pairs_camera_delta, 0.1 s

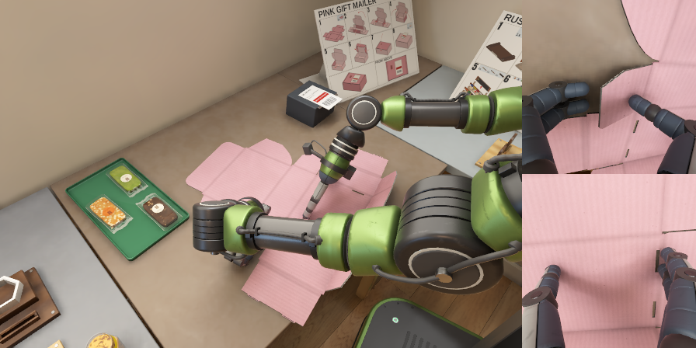R 148 49 892, -17 60 78, 50 -63 59, 126, tips 0 -75 146, 12 74 147, -12 73 147. L -19 157 802, 10 55 83, 51 -74 44, 46, tips 0 32 129, 12 -31 130, -12 -31 130. Base. Camera 692, 1 -70 -72

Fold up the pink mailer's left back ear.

R: position x=+3 y=+7 z=+6 rotation rx=+0.1 ry=+0.0 rz=-0.5 grip=-10 thumb thumb_x=+0 thumb_y=+5 thumb_z=+2 index index_x=+0 index_y=+0 index_z=+0 middle middle_x=+0 middle_y=-13 middle_z=+4 | L: position x=-1 y=+0 z=+1 grip=+1 thumb thumb_x=+0 thumb_y=+0 thumb_z=+0 index index_x=+0 index_y=+0 index_z=+0 middle middle_x=+0 middle_y=+0 middle_z=+0 | base forward=+0 left=+0 turn_left=+0.0
